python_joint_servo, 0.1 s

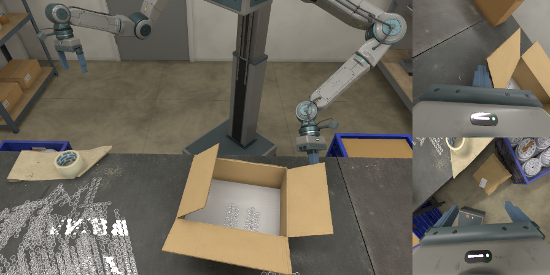R joints 44 6 74 19 -110 168, 722 -246 284, 12 22 -97, 28 -94 -18, 110. L joints -42 66 103 -15 -54 148, 358 695 144, 50 66 -56, 84 -24 48, 0. Torso joints 920. Camera 1030 886 924, -47 -52 -71, -73 68 -1
right.servo_j([0.760, 0.101, 1.291, 0.324, -1.919, 2.934])
right.gripper.move(0.110)
left.servo_j([-0.741, 1.148, 1.804, -0.260, -0.951, 2.583])
left.gripper.move(0.000)
torso.move(0.920)

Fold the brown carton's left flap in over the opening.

left.servo_j([-0.762, 1.280, 1.923, -0.131, -1.100, 2.632])
